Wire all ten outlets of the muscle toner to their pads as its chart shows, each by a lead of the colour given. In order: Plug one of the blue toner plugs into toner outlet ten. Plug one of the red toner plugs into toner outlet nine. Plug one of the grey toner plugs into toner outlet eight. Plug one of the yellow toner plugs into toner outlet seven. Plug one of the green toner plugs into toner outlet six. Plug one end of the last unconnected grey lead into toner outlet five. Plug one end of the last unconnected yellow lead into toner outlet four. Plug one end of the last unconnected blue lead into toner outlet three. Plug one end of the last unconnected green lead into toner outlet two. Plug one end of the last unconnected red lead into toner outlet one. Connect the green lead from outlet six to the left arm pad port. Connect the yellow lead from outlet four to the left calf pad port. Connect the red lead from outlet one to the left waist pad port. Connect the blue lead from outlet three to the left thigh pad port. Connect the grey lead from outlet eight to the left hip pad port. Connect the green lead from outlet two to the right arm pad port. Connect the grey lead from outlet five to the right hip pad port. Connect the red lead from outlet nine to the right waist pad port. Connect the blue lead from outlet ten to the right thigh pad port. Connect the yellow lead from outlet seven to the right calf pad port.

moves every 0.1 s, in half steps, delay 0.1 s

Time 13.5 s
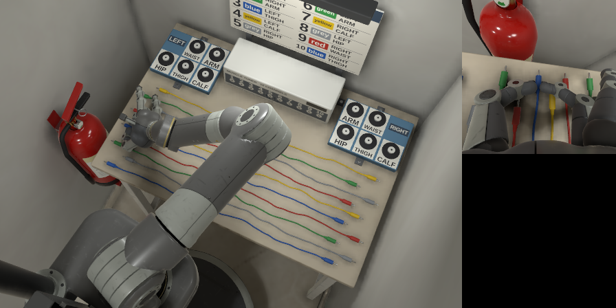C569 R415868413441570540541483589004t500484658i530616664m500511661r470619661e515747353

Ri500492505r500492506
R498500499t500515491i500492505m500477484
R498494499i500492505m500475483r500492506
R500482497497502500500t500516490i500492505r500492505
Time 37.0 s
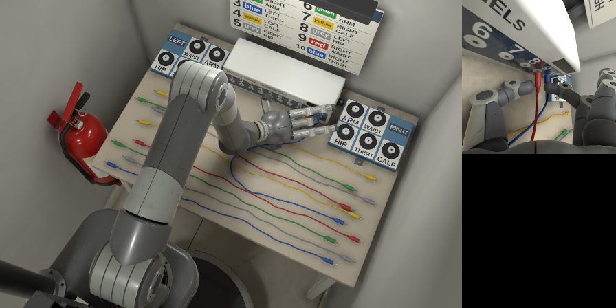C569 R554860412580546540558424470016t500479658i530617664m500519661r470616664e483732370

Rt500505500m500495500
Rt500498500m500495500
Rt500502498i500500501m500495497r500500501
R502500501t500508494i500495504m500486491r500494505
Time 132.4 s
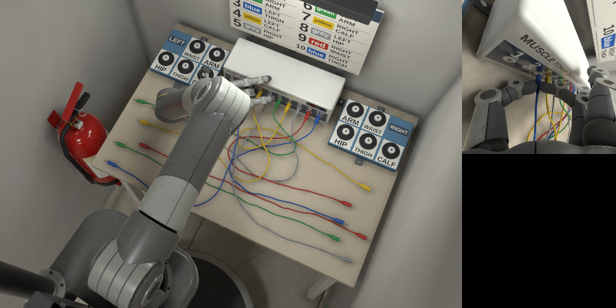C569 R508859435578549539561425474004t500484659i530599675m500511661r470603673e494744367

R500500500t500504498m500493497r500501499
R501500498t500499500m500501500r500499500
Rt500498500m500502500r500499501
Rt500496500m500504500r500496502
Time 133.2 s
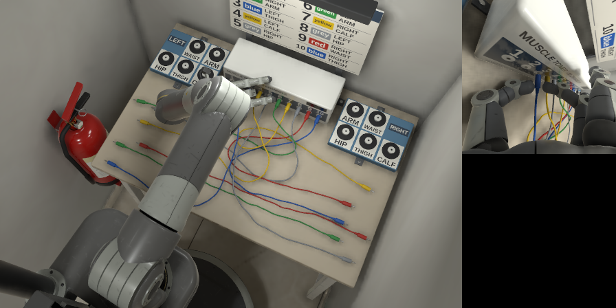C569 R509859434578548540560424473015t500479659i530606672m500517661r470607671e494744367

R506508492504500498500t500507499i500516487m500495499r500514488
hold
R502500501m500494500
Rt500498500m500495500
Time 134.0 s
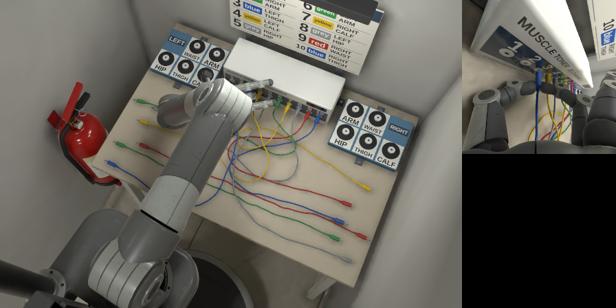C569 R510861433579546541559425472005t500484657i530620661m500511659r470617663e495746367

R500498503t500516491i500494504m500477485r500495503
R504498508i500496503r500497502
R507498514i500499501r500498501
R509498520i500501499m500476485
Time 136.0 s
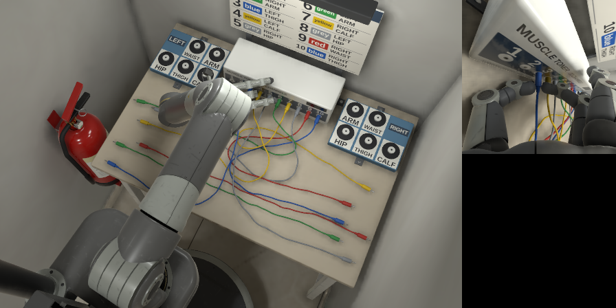C569 R511860435579546541559425472010t500481657i530599675m500515659r470600675e495746367

hold
Ri500504498
R498500499t500501501i500522485m500500501r500521484
R496498499t500503500i500519488m500497499r500516488
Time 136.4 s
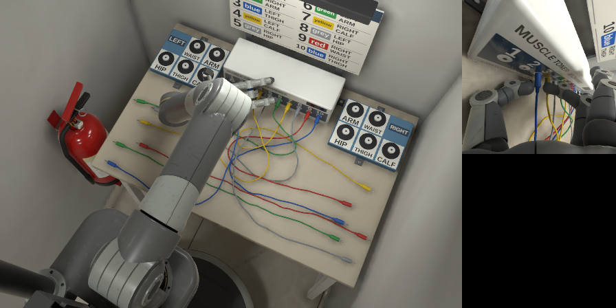C569 R511860435579546541559425471015t500479656i530604671m500517659r470606671e495746367

R488492498t500506499i500507495m500493497r500505496
R480486496499498502500t500507498i500494504m500491496r500493505
R471480492493496505500t500499501i500505496m500503502r500506495e504474495
R461474484487490510500i500513489e517460485
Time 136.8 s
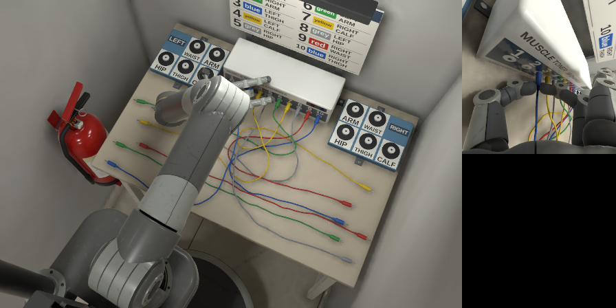C569 R507858435578548541560425473002t500485656i530611668m500510656r470615665e494744368

R451468478480484515500e523444478
R439464473474476520500i500505496
R432466470470470524500i500502498
R428474465469466529500e542436452
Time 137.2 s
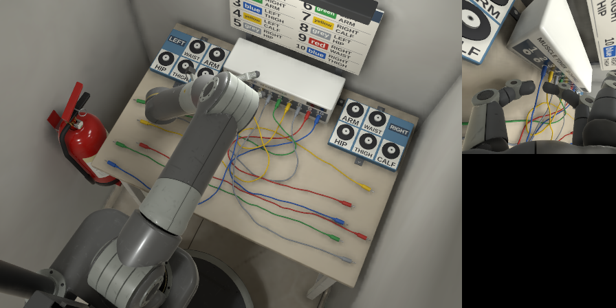C569 R493851429562566543573432499013t500481658i530624658m500517660r470624657e500728361

R427484463470462530500e547452448
R425498465473460530500e546470453
R423508465477458531500e544484456
R420512465480456530500e545496457
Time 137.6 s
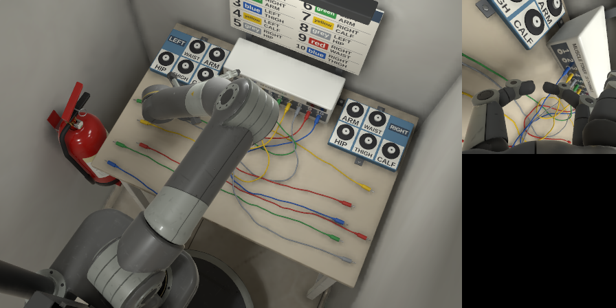C569 R475850421532585542580452535013t500481658i530625657m500517660r470625657e509721351

R421512464483456530500e546506460
R419510463487456531500e546512460
R418510461492454532500
R418508461496452533500
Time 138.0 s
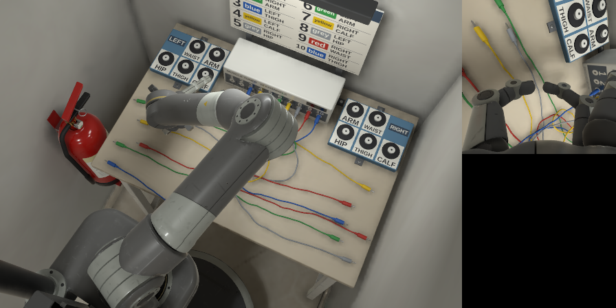C569 R459852414504592539573471562013t500481658i530625657m500517660r470625657e516722345

R419506463501454534500e537522468
R421506461503454534500e537532471
R419510460505454535500e531538478
R421512461511456534500e519538490
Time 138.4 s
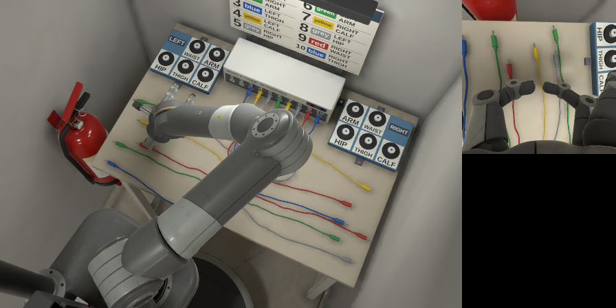C569 R438853404465587533548486587013t500481658i530625657m500517660r470625657e524729338

R427512463513460534500e507530501
R434512467513466531500
R449510474513472526500
R464508481509480518500
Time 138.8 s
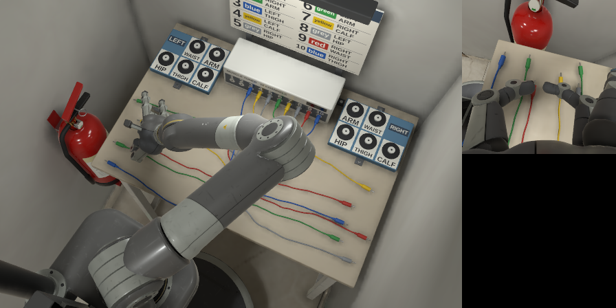C569 R424855397441575529529486595013t500481658i530625657m500517660r470625657e525734339

R479506488505488512500
R489502494
hold
hold
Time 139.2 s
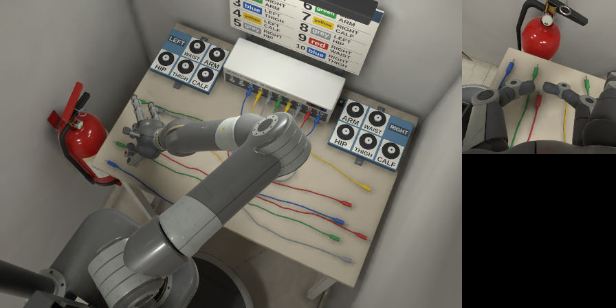C569 R420856395434570527522484596013t500481658i530625657m500517660r470625657e523735342

R489512504500498500500
R477524507500496500500
R463534511500494500500
R457540514500492500500
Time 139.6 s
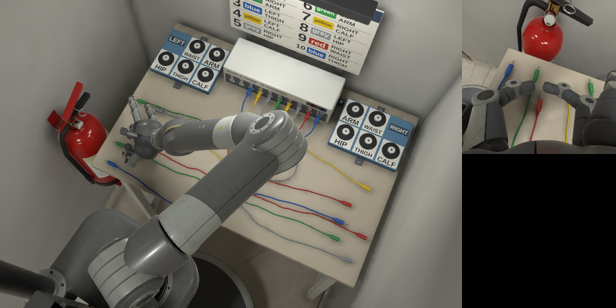C569 R416859396433570526520484597013t500481658i530625657m500517660r470625657e522738344

R467538509500494500500
R483532505498496499500
R494522501
R499514502m500496500
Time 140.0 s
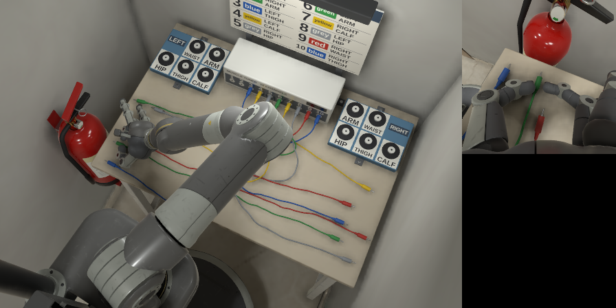C569 R410867398432570522516485598013t500481658i530625657m500517660r470625657e515744352

R501508498m500495500
R503504500m500495500
Rm500495500
Rm500495500
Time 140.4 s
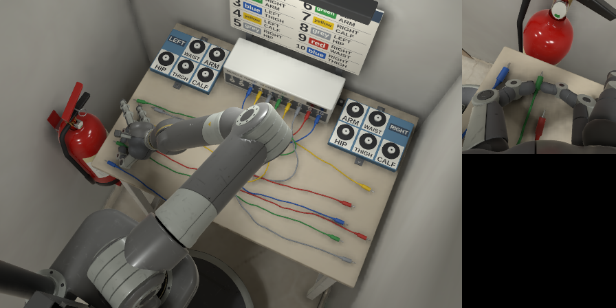C569 R410868398432570522516485598008t500481657i530625657m500512660r470625657e515746352

Rm500499500
Rt500504499i500497503m500494496r500497502
Rt500508497i500493506m500488492r500493506
Rt500511495i500493506m500483489r500493506
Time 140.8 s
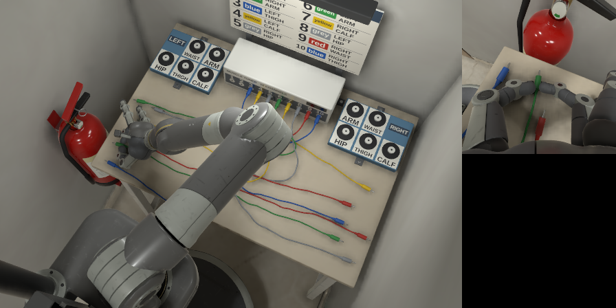C569 R410868398432570522516485598005t500482657i530624658m500510660r470622659e515746353

Ri500492506r500492506
Rt500512494i500492506m500482488r500492506
R500502500t500514493i500492506m500479486r500492506
R500496500t500515492i500492505m500477484r500492506
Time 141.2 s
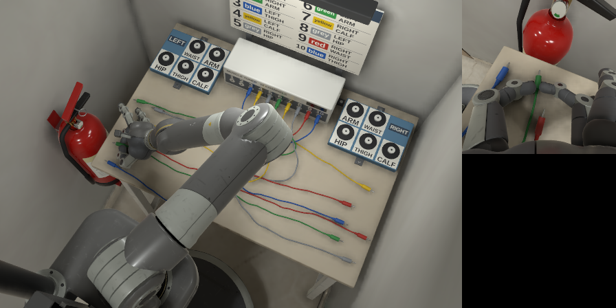C569 R410868398432570522516484597005t500483657i530614666m500510660r470617664e515746352

R500486500500502500500i500492505m500476484
R503468500495506496500t500515491i500492505m500475483r500492505
R509452502493512489500t500513492i500492505m500477484r500492505
R518436507490520481500t500511494i500493503m500480487r500492505e521458471
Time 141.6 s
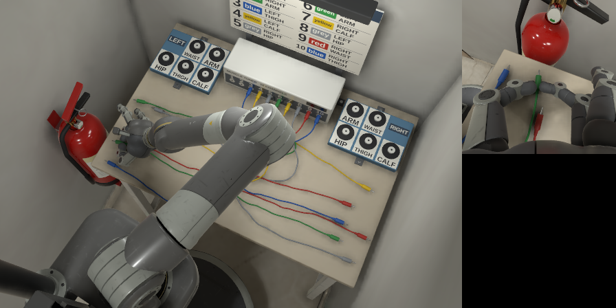C569 R411863398435572524519485597004t500483658i530604672m500511661r470608670e517744351

R528426507488528477500t500513493i500497502m500478485r500492504e517446470
R539424509487534471500t500514492i500498501m500476483e497424482
R546428517487540469500t500515491i500497501m500475482e477408494
R550442521490542468500i500499500r500496502
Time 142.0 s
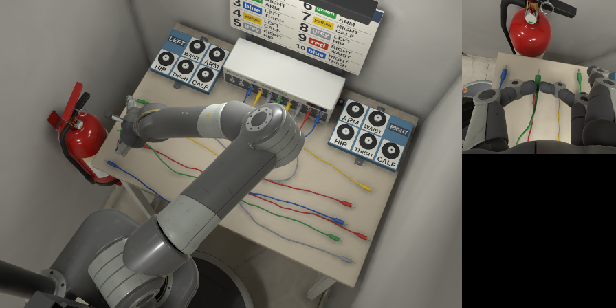C569 R419848400456585529539489591004t500483658i530599675m500510661r470599674e520732345

R558458521494544467500i500499500r500496502
R563474523497546466500i500498501
R568488524500546469500
R572496528503546468500e446466525
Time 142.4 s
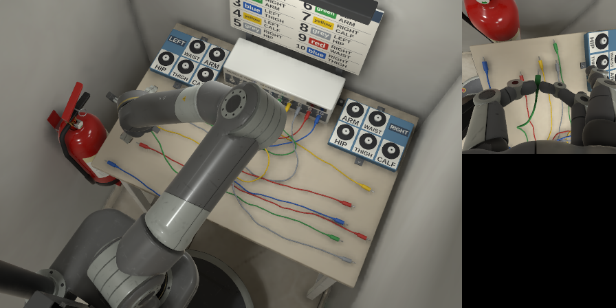C569 R435840406492593535567479571004t500483658i530596676m500510661r470595676e507711348

R578500530508546468500
R581504530513544469500
R583504531515544469500
R587510532518544468500e449510541
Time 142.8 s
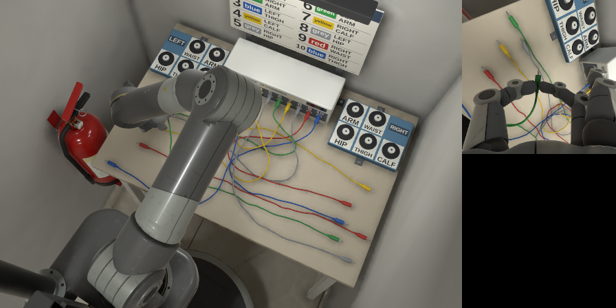C569 R451841411521590539579461547004t500483658i530595677m500510661r470595676e499708352

R589518534521542471500e453528544
R591524533526540472500e455540546
R593526535530540470500e454550547
R592528536531536471500e456560547
